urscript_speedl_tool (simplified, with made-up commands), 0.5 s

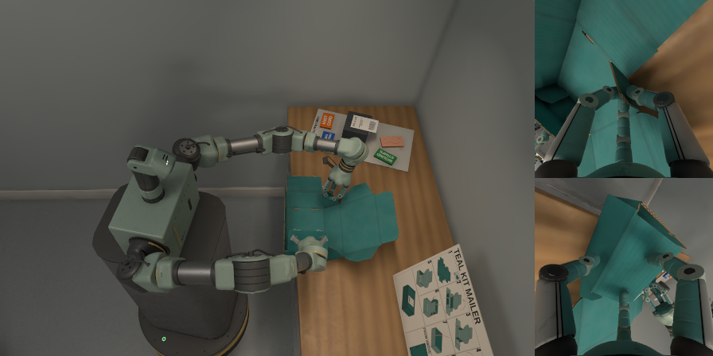R 147 1398 671, 2 82 58, 2 -58 82, 76, tips 0 -46 147, 40 23 147, -40 24 147. L 249 1431 905, -31 92 -25, 28 33 90, 5, tips 0 13 147, 8 -5 147, -8 -5 147. Base. Camera 2356, 0 82 57, 100 0 0

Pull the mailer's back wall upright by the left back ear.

right: speedl(in_tool([0.000, 0.000, 0.000, 0.00, 0.00, 0.00]), a=5)
right: rq_move(117)
right: set_thumb([0.000, 0.000, 0.000])
right: set_index([0.003, 0.003, 0.000])
right: set_middle([0.000, 0.000, 0.000])
left: speedl(in_tool([0.033, -0.019, 0.010, -0.23, -0.44, -0.03]), a=5)
left: rq_move(185)
left: set_thumb([0.000, -0.065, -0.044])
left: set_index([-0.065, 0.039, -0.067])
left: set_middle([0.074, 0.042, -0.070])
set_base([0.000, 0.000, 0.000])
